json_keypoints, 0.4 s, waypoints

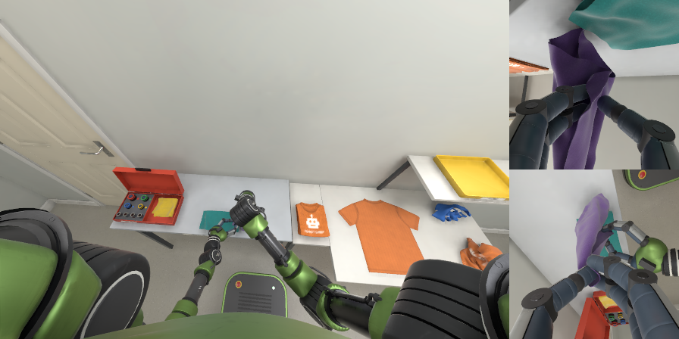R 418 96 292, 14 24 -96, -97 24 -8, 0, tips 0 -5 144, 12 1 147, -12 2 147. L 412 148 105, 71 -53 -46, 60 80 0, 7, tips 0 12 145, 12 -12 146, -12 -12 146. Base. Camera 105 7 1036, 59 5 -81, 8 -100 0
{"right": {"points": [401.7, 67.2, 407.1, 427.9, 93.7, 292.6, 408.5, 98.4, 291.0], "thumb": [0.0, -4.8, 144.5], "index": [11.5, 1.3, 146.7], "middle": [-11.5, 2.0, 147.3]}, "left": {"points": [327.0, 211.7, 161.1, 420.4, 159.1, 105.5, 404.5, 137.7, 105.5], "thumb": [0.0, 12.1, 145.0], "index": [11.5, -11.6, 146.4], "middle": [-11.5, -11.6, 146.2]}, "base": [0.0, 0.0, 0.000]}

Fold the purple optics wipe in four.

{"right": {"points": [401.6, 66.6, 407.6, 427.9, 93.1, 293.1, 408.5, 97.8, 291.5], "thumb": [0.0, 15.0, 133.2], "index": [11.5, -15.2, 137.5], "middle": [-11.5, -16.4, 137.0]}, "left": {"points": [324.5, 213.9, 155.4, 417.7, 161.8, 99.0, 401.3, 139.7, 99.0], "thumb": [0.0, 13.5, 144.9], "index": [11.5, -12.3, 146.4], "middle": [-11.5, -12.1, 146.4]}, "base": [0.0, -0.6, 0.000]}
